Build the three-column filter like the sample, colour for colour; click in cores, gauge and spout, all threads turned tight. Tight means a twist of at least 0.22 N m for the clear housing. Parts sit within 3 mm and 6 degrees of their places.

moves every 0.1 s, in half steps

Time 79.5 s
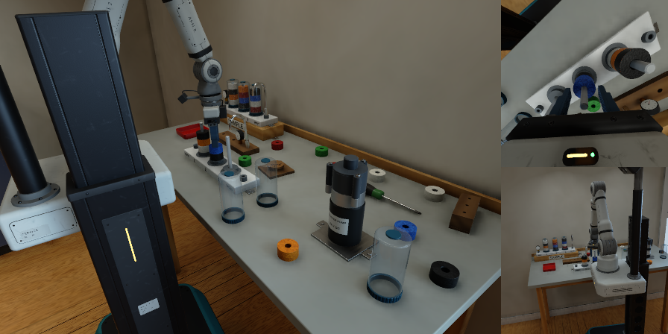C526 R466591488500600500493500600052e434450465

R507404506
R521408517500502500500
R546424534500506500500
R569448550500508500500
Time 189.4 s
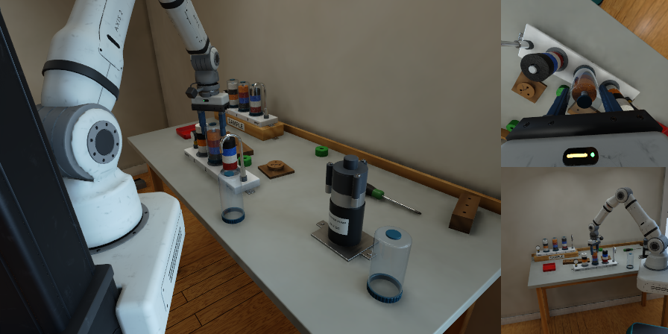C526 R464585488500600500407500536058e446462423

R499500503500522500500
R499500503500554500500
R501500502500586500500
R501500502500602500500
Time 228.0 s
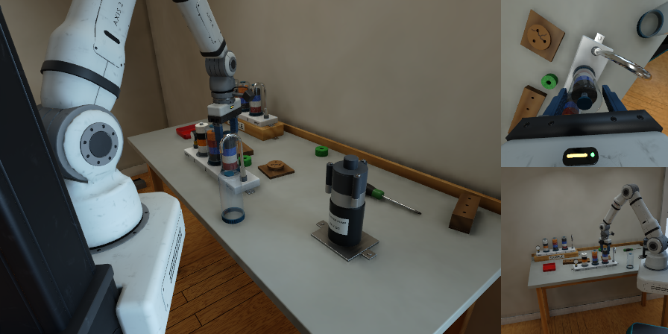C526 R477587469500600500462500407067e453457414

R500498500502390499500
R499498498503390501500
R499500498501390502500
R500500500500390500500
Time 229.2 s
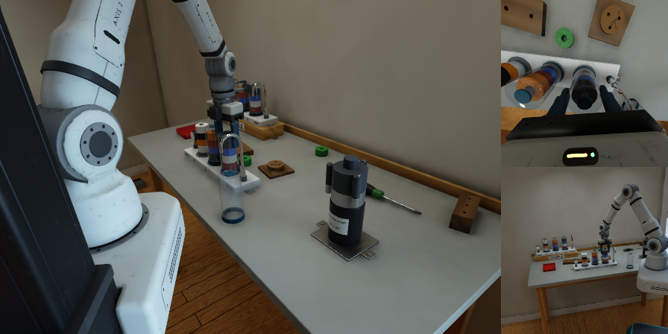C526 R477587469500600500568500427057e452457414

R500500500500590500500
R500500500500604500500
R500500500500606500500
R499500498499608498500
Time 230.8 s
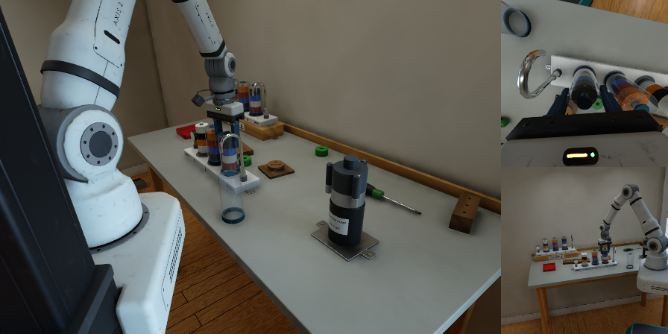C526 R477587469500600501432500574057e452457414

R499500498498608501500
R499500498498608501500
R499500498498608501500
R499500498498610501500
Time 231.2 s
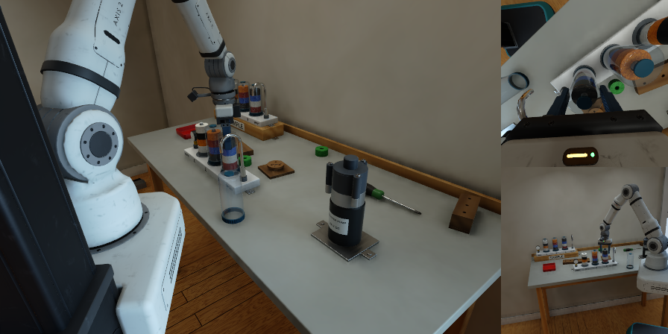C526 R478587469501600500503500600058e452457414

R499500498498604501500
R499500498500572500504
R497500499498534501500
R497500499498512501500
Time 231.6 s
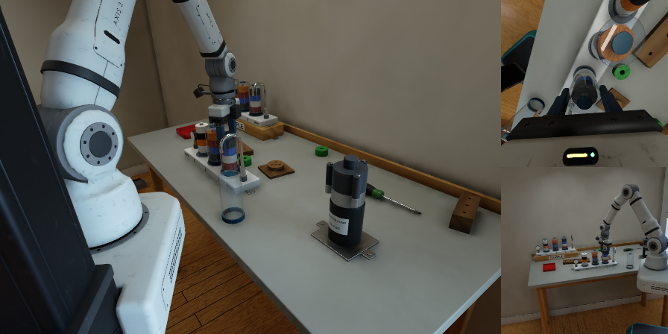C526 R477587469500600501540500592058e453457414

hold
hold
hold
R499500498498502501513
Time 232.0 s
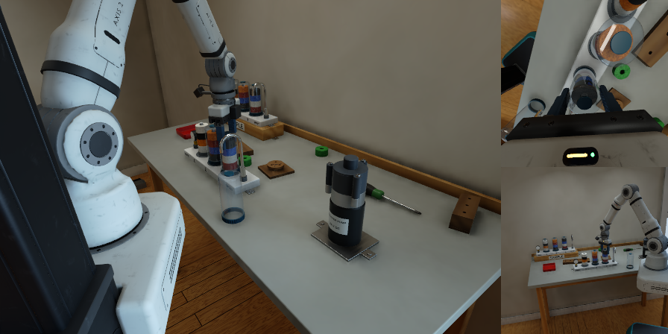C526 R477587469500600500541500591061e453457414

hold
R500498500499502498500
hold
R500482500
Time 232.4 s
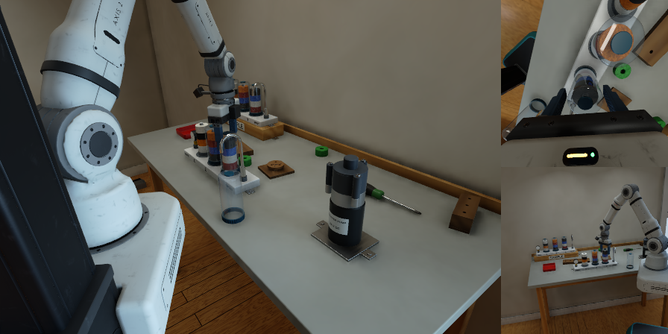C526 R477587469500600500542500591070e452457414

R503450501
R502422495501494502500
R500410485501486502500
R501422473500478500500
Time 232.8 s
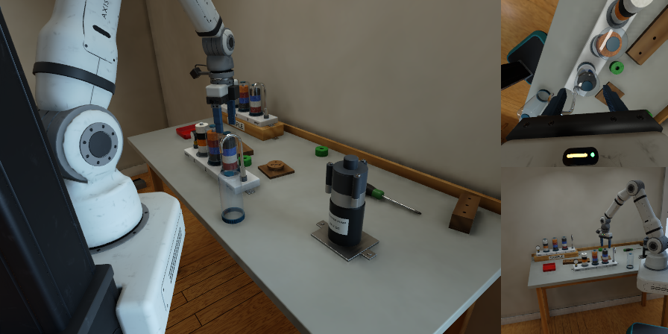C526 R477571467500600500536500593070e449451405

R502448466500470500500
R502472462500464500500
R501486460500462500500
R501494460500464500500
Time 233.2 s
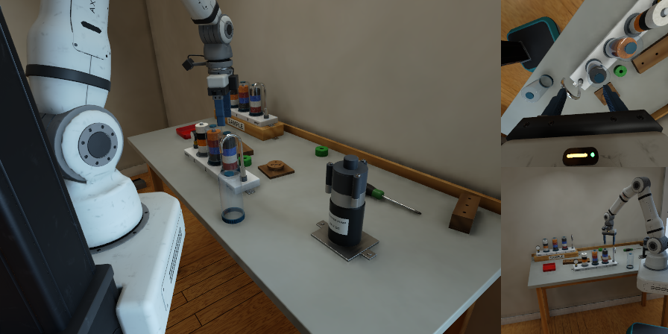C526 R478565458500600500511500599070e446447396

R501496460500464500500
R504496461500464500500
R503498459498464501500
R501498464498468501500
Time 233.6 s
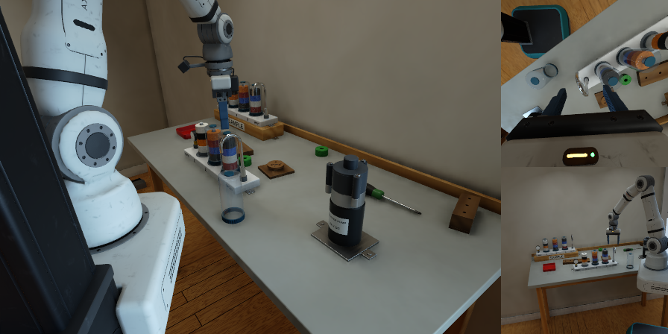C526 R478564450500600500484500599070e444444390

R500498471500474500500
R500498480500484500500
R500498491500492500500
hold
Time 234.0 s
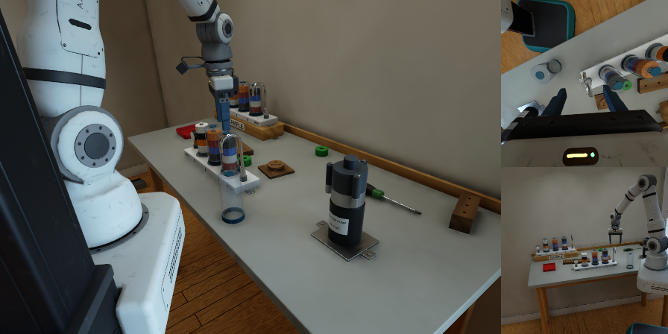C526 R478564447500600500474500597070e443443387

hold
hold
B497500498
B489500492
B481500486
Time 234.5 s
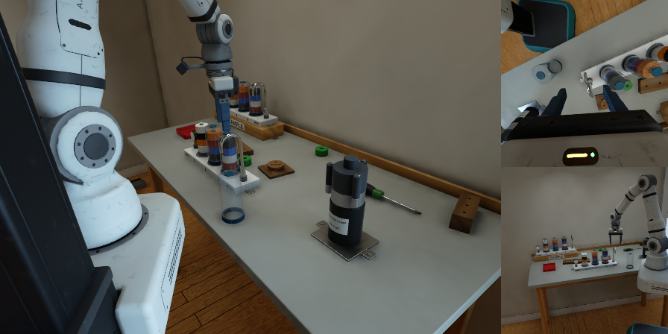C526 R478564445500600500474500597070e444443385

B480500482
B488500484
hold
hold
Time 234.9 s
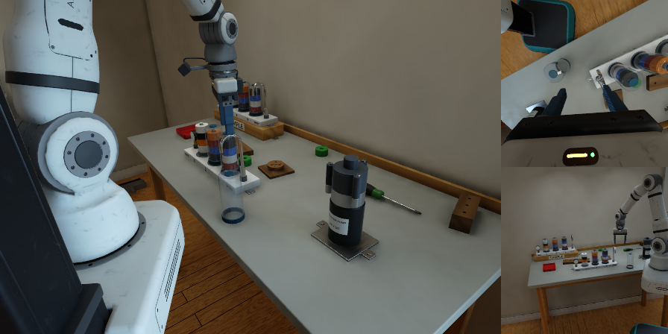C526 R481564438499600500476499597070e445443379

hold
hold
hold
hold
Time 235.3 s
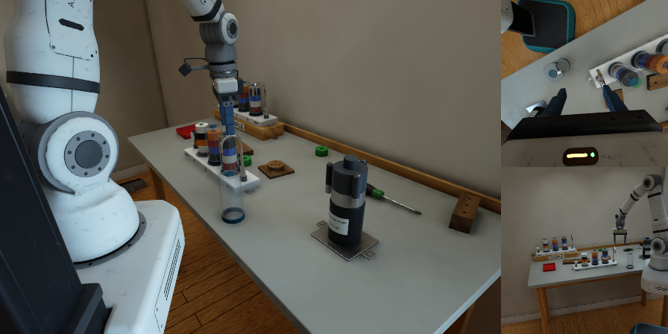C526 R482564438500600500477500597070e445443379

hold
hold
R500502485500488500512 B500500500
R501504469500476500500
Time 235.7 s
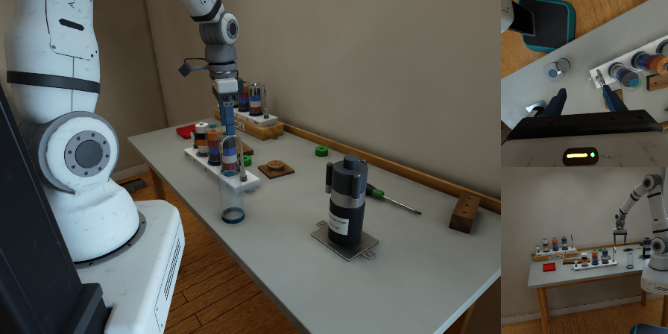C526 R481564437500600500474500596070e445443379

R502506457500468500500
R502508453500464500500
R502518453500460500500
R502528451500460500500
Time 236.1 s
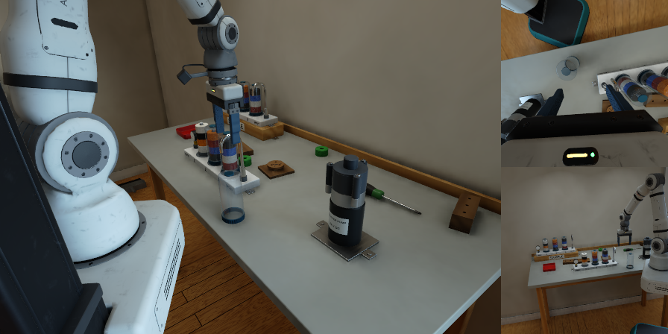C526 R482567427500600500450500586082e444442374

R502544451500462500500
R502554453500464500500
R501550460500470500500
R500536471499478498500
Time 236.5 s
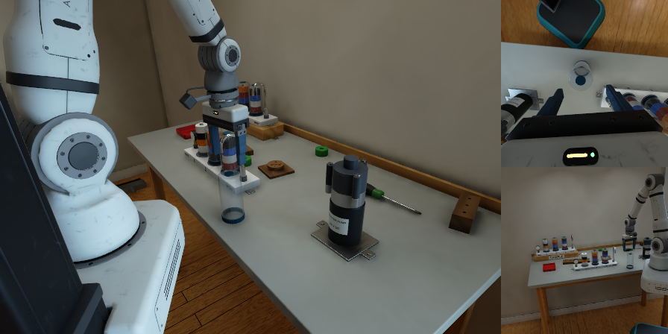C526 R482577418499600500429499570082e447443376

R499520483499488498500
R500510491500494500500
hold
hold
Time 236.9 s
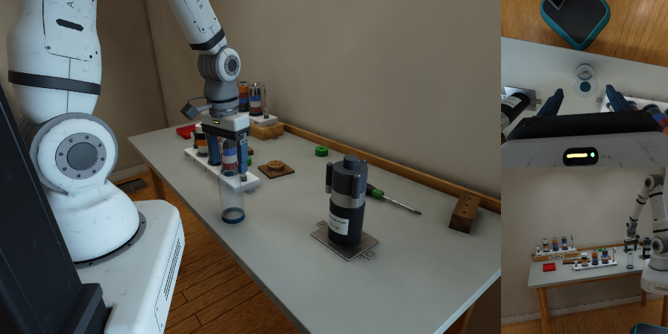C526 R482580415500600500425500566082e449443377

hold
hold
hold
R498518501
R498536501
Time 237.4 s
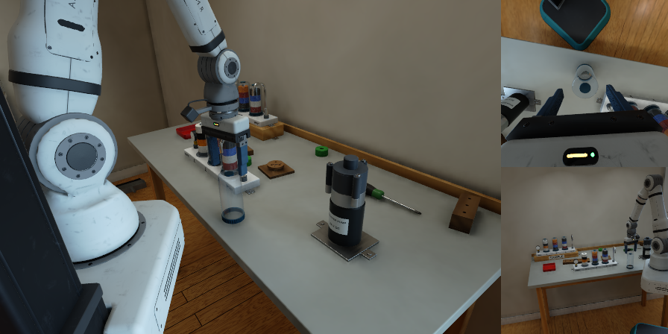C526 R482582415500600500425500566082e450444378

R499546503
R499546503
R498544501
R500536500
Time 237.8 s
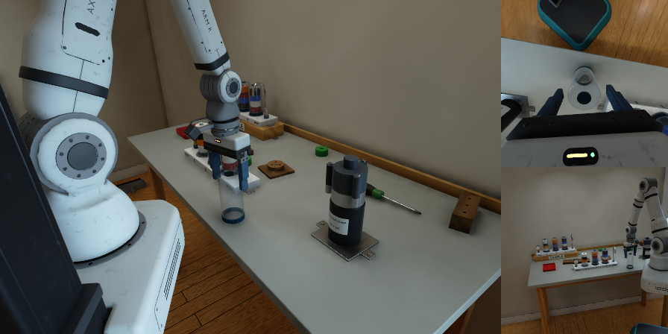C526 R482592416500600500425500566082e457448386

R500522500
hold
hold
R500498500500500500470
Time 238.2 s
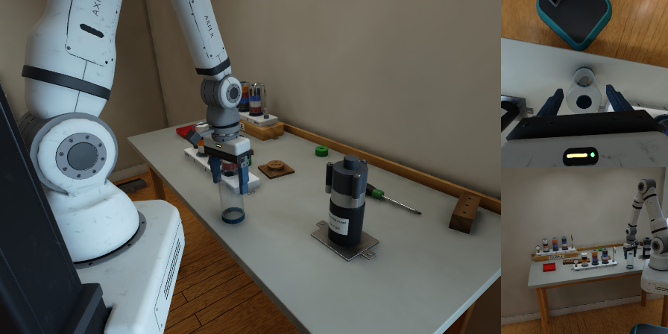C526 R482594416500600500425500566082e459449388

hold
hold
hold
hold
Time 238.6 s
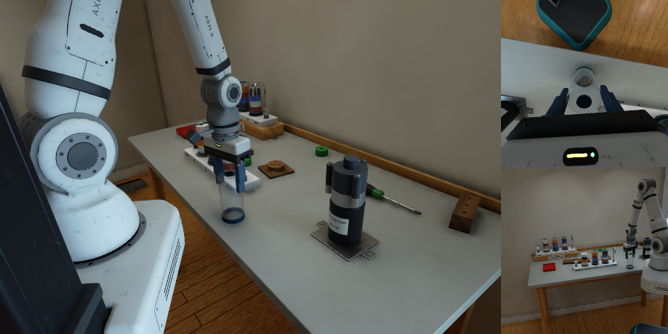C526 R482594416500600500425500566057e459449388

hold
hold
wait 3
R498470510500498500500
R497438521
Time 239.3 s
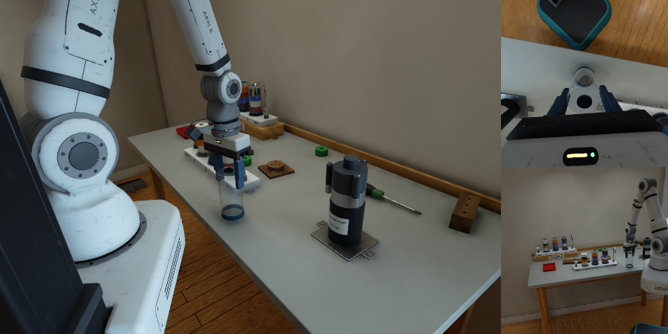C526 R482590417500600500424500565057e457448387

R496412530500498500500
R495404533500496500500
R494400536
R493400534500496500500
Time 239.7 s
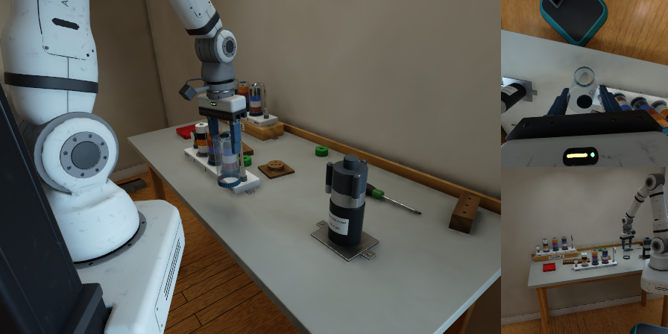C526 R481569424500600500423500564057e445442375

R493400532
R490400531500498500500
R485400529500496500500
R482406533500494500500
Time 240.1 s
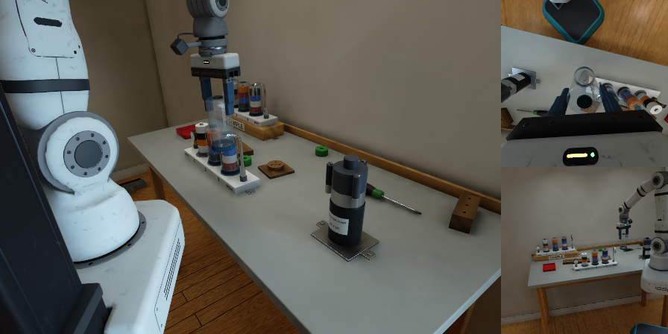C526 R478548430500600500421500562057e436440365

R474432554501494502500
R469464580501492502500
R467488596500490500500
R467498601500488500500
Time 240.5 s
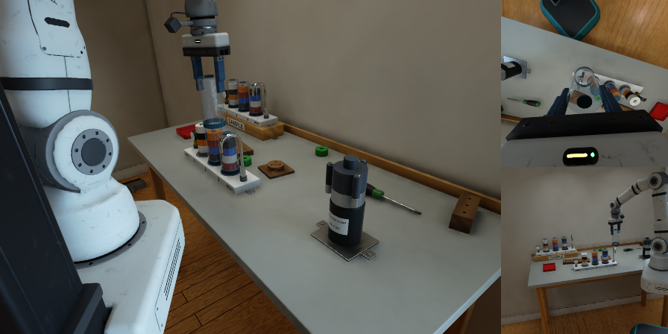C526 R471540447500600499417501556057e437440370

R467504601500488500500
R467508601503488501500
R467512601503488501500
R466512599502490499500
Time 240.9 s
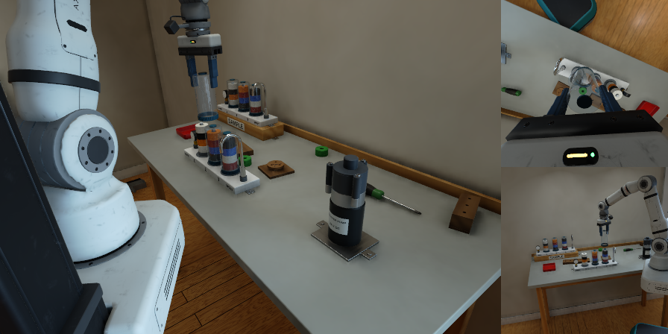C526 R464542469500600500413500549057e439445386

R467514601500490500500
R467514601501490502500
R469514600501488502500
R468514598502488499500
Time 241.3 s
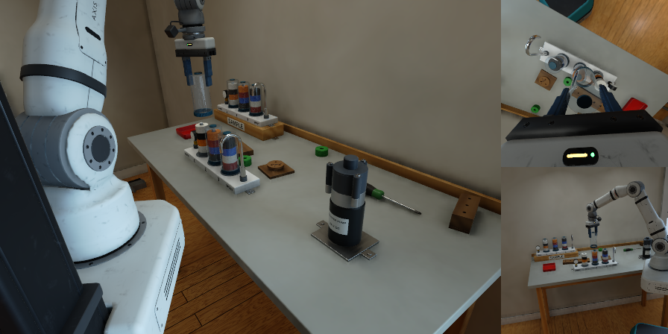C526 R457545490500600499409500542057e440452403

R467520596502490499500
R470528588502490499500
R480536562
R490538531
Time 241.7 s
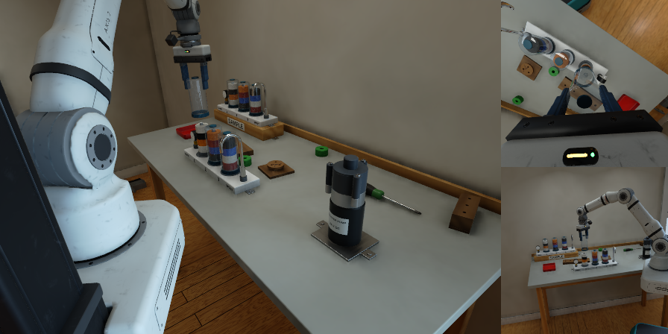C526 R452552506501600500407501537057e439463418

R496526511501498502500
R499514503
hold
hold
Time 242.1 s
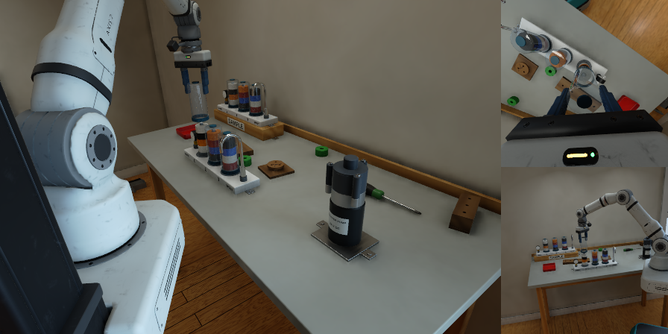C526 R451555507500600500407500536057e439465421

hold
hold
R500500500
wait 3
R502506499
R503514501
R503520501
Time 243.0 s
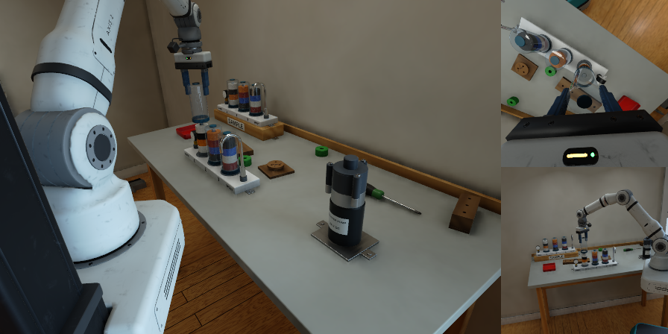C526 R452556507500600500407500536057e439465421

R500522500
R500522500
R500520500
R500512500
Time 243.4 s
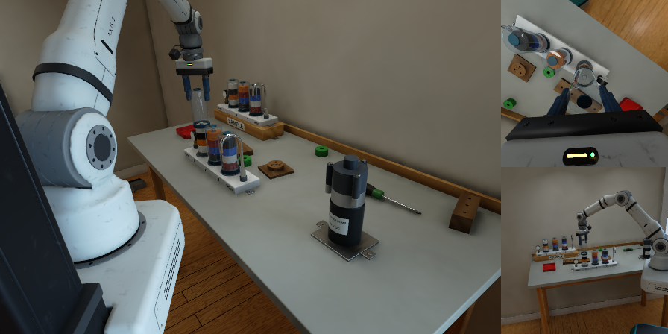C526 R452561507500600500407500536057e440466423

hold
hold
hold
R500500500
R500516500
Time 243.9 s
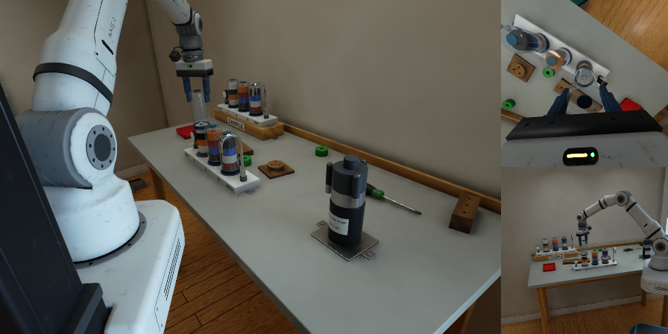C526 R452562507500600500407500536057e440467423

R500542500
R500568500
R500580500
R502574499
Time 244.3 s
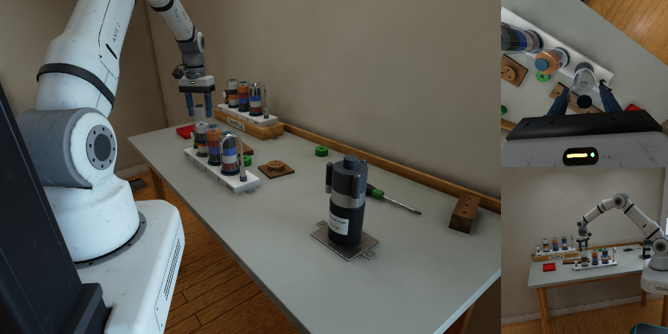C526 R452576508500600500407500536057e440471427

R502558499
R500540500
R500530500
R499520498
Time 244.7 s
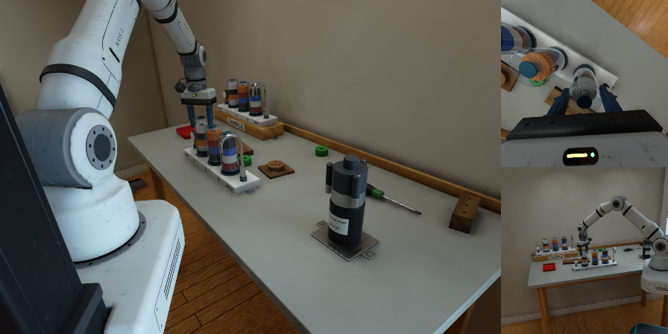C526 R452585507500600500407500536058e441475431

hold
R503506501
hold
hold
R503504501502508499500
